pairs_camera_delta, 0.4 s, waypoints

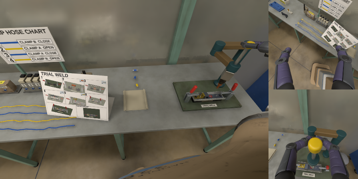R 535 -221 613, -15 -44 89, 99 -12 10, 8, tips 0 -11 146, 0 13 147. L -540 139 152, -32 1 95, 76 -59 27, 126, tips 0 75 146, 0 -74 147. Base. Head -28 50. Camera 1626, 0 -64 -77

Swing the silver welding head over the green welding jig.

R: position x=+0 y=+2 z=-2 rotation rx=-0.1 ry=-0.2 rz=-0.2 grip=-8 thumb thumb_x=+0 thumb_y=-1 thumb_z=+0 index index_x=+0 index_y=-6 index_z=-2 | L: position x=+0 y=+0 z=+0 | head pan=+0.1 tilt=+0.0
